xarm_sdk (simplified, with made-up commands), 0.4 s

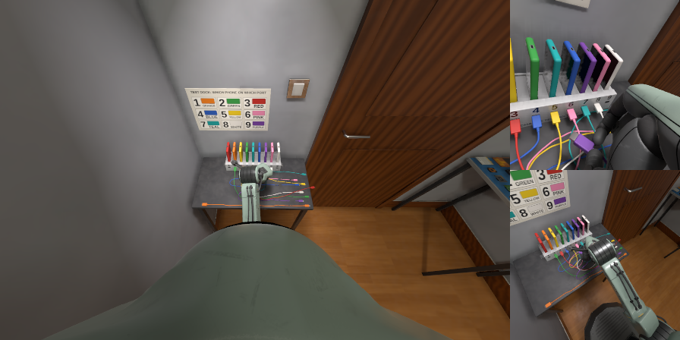R 586 4 883, 13 22 -97, 70 -71 -7, 2, tips 23 41 128, 24 69 132, 8 54 76, -13 51 68. Base. Camera 102 1 1644, 58 1 -82, 2 -100 0
arm.set_servo_cartesian([585.7, 4.2, 882.8, -176.1, -14.2, 43.9])
arm.set_gripper_position(11)
arm.move_thumb(22.6, 41.2, 128.3)
arm.move_index(24.1, 69.4, 131.6)
arm.move_middle(8.1, 54.3, 75.9)
arm.move_ring(-13.4, 51.4, 67.9)
base.move(0.0, 0.0, 0.0)

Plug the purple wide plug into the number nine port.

arm.set_servo_cartesian([609.2, -69.2, 876.6, -176.7, -14.1, 27.2])
arm.set_gripper_position(2)
arm.move_thumb(23.5, 48.7, 124.4)
arm.move_index(25.4, 62.0, 127.9)
arm.move_middle(8.1, 54.3, 75.8)
base.move(0.1, 0.0, 0.0)
